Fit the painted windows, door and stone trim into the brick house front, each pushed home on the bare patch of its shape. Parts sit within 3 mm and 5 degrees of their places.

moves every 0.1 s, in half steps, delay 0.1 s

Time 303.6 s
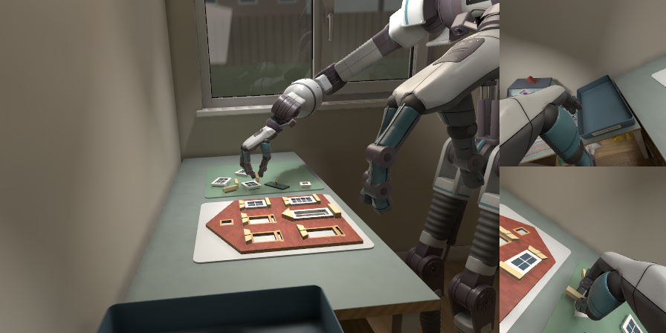C516 R503584544499600500401499489006t521544653i530570655m506570655e593508645 L549531347500600500596500529119t521513652i530370654m506370654e684507353

R520504389500498500500e469556427
R516500388e469552423
R516498388500498502500e470548421
R518502389e471546416
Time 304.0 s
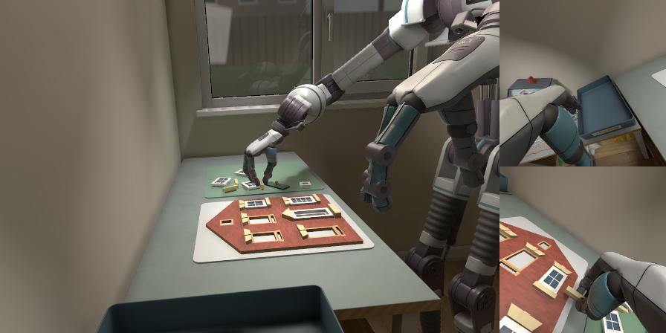C516 R507584521498600500401498488006t521544653i530570655m506570655e587519631 L549530347500600500596500529119t521513652i530370654m506370654e684507353

R518502389500496500500e473544414
R516500388e474540411
R518502387e476536409
R517504392500498502500e480532408
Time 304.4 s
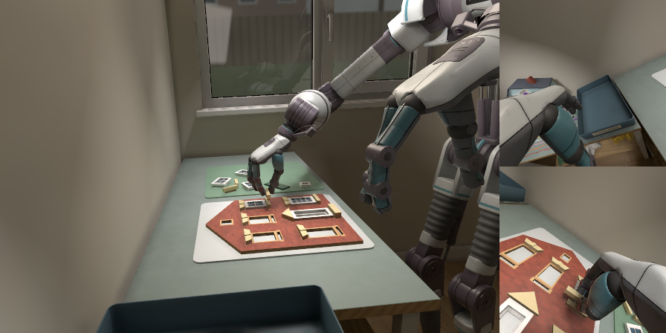C516 R510585498498600500401498486006t521544653i530570655m506570655e581528613 L549531347500600500596500529119t521513652i530370654m506370654e684507353

R514512407e487528421
R513522428e494524438
R507526457
R502522483
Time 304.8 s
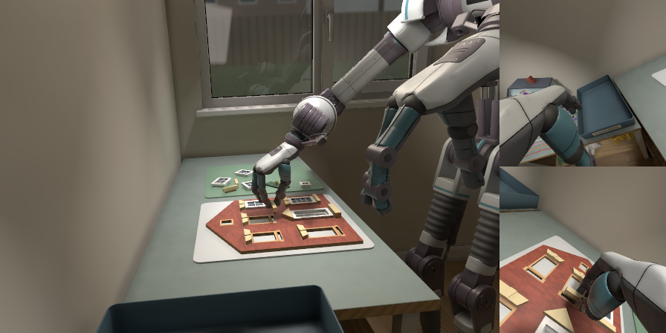C516 R513588480498600500401498486006t521544653i530570655m506570655e577534596 L549531346500600500596500529119t521513652i530370654m506370654e684507353

R502514498
hold
R500500500
Rt503517495
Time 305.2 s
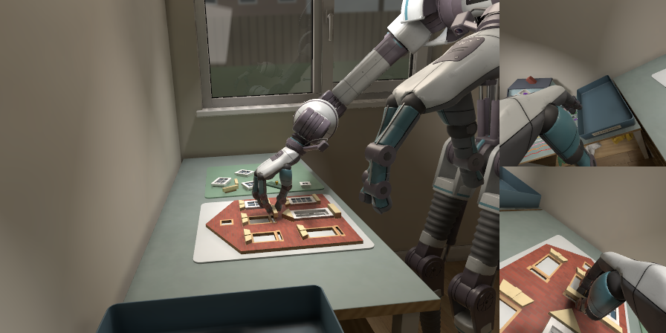C516 R513590479497600500401497486006t521544653i530570655m506570655e578535594 L549531347500600500596500529119t521513652i530370654m506370654e684507353

hold
hold
hold
R500502500
R500506500498500500500
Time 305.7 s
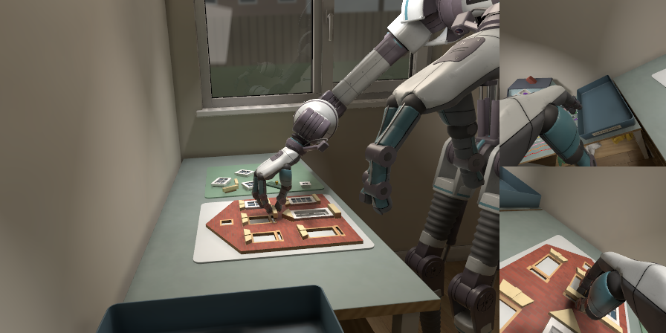C516 R513590479497600500401497486006t522544653i530570655m506569655e578535594 L549531347500600500596500529119t521513652i530370654m506370654e684507353

R502510502498502500500
R500510502
R496508501
R494506501
